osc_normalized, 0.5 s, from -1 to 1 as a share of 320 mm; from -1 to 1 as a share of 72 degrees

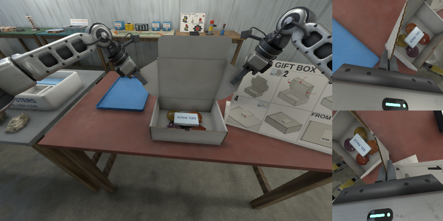R 576 -239 204, 21 33 -92, 86 -52 1, 3. L 580 126 187, 27 -48 -83, -88 -48 -1, 2. Base. Head 3 42. Camera 123 5 441, 74 4 -67, 6 -100 0

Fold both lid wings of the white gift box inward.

[-0.046, 0.036, -0.002, 0.004, -0.018, -0.268, 1.00, -0.059, -0.043, -0.003, -0.004, -0.013, 0.266, 1.00, 0.000, 0.000, 0.000, 0.000, 0.000]
